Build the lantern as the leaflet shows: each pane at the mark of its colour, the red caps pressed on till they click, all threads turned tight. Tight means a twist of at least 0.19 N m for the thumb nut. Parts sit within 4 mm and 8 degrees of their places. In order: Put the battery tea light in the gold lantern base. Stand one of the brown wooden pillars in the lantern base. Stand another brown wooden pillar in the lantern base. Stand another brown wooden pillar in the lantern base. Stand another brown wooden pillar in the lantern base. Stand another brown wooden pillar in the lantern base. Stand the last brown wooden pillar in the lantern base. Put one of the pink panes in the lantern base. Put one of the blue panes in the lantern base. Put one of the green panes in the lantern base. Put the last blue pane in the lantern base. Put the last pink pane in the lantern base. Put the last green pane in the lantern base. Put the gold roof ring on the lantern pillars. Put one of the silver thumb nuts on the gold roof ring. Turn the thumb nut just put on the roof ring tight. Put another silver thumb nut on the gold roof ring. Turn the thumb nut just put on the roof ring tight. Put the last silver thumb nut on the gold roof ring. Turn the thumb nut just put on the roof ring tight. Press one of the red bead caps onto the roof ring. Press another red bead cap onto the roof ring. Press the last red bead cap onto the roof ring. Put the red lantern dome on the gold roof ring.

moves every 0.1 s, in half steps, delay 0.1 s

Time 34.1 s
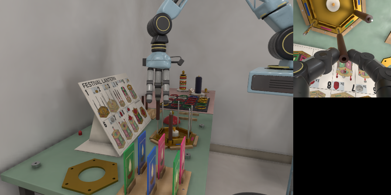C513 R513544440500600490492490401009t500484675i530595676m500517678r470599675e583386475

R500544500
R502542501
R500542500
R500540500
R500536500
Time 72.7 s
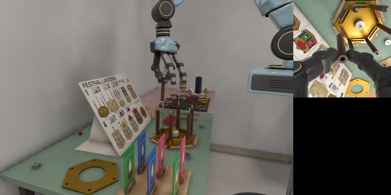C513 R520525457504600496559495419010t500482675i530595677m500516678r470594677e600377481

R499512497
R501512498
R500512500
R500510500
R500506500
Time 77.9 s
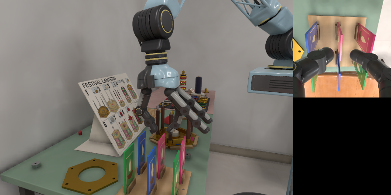C513 R513551376510599497593490465026t500474676i530625656m500523678r470620661e558406448

Rr500503497
hold
Rr500503497
R502508501t500503500m500496500r500506495
R504522502t500504500m500495500
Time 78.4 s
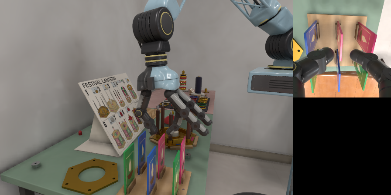C513 R513552376510599497593490465025t500475676i530625656m500523678r470619662e558406448

R504534502t500504500m500495500
R501534503t500504500m500495500
R501524503t500504500m500495500
R502512501t500504500m500495500
Rt500504500m500495500
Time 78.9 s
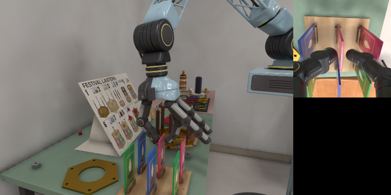C513 R513558376510599497593490465011t500481676i530625656m500515678r470624658e556409447

Rt500504500m500495500
Rt500504500m500495500
Rt500504500m500495500
Rt500504501m500496500
Rt500501499i500499501m500496498
Rt500506497i500495505m500489494r500498502
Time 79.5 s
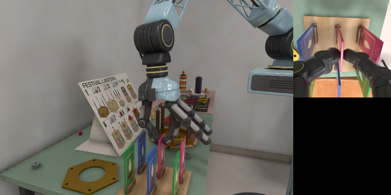C513 R513558376510599497593490465001t500485676i530625656m500510679r470624658e556409447

R499494502t500510494i500493506m500481490r500494505
R500462500t500512494i500493506m500481490r500490508
R502422501t500512495i500492506m500481491
R506388501i500492506r500492506
R516374503i500492506r500492505
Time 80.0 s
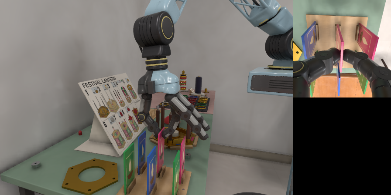C513 R513548376509600496593490465000t500486675i530616664m500508677r470615665e562402450

R539376507i500492505r500492505
R567388512i500492505r500492505
R600420518i500493504r500492505
R620450521i500493504r500492504
R632482529
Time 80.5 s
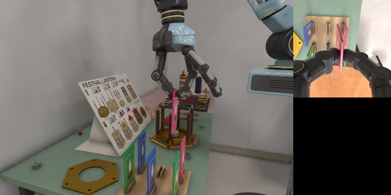C513 R529522379509600496593491465000t500486675i530604672m500508677r470603673e584383456

R628502543i500495502r500496502
R610526567i500496502r500495502
R586542589
R553558609i500496502
R524564618
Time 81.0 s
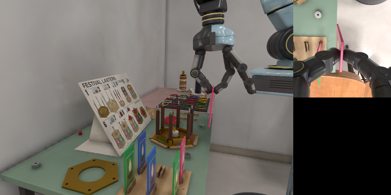C513 R556526395509600496593491465000t500486675i530598675m500508677r470595676e601374461

R501568620
R487568618
R479566614e462522539
R478564609
R481550588
